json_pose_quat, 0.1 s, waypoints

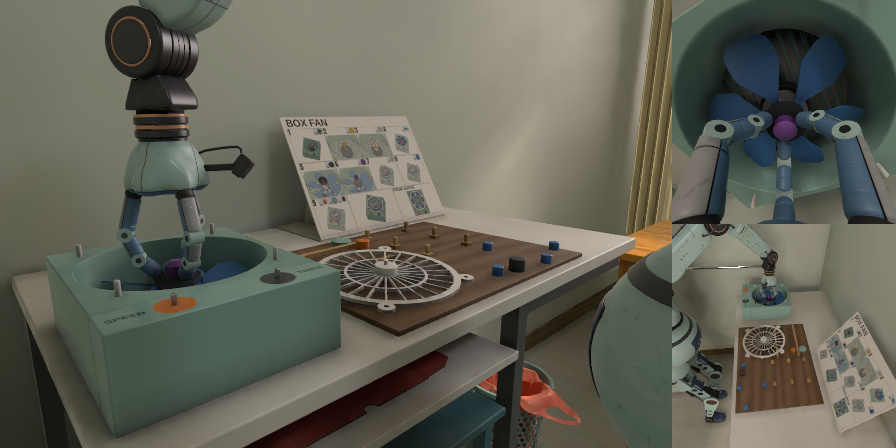R 481 288 88, 0 0 -100, -59 81 0, 32, tips 0 -24 147, 21 12 147, -21 13 147. Base. Camera -65 481 255, 75 -62 -22, -64 -77 -2
{"arm": {"position": [0.481, 0.288, 0.088], "rotation": [0.002, 0.310, -0.951, 0.002], "gripper": 0.032, "thumb": [0.000, -0.024, 0.147], "index": [0.021, 0.012, 0.147], "middle": [-0.021, 0.013, 0.147]}, "base": [0.000, 0.000, 0.000]}

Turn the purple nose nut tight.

{"arm": {"rotation": [0.006, 0.598, -0.802, 0.000]}, "base": [0.000, 0.001, 0.000]}
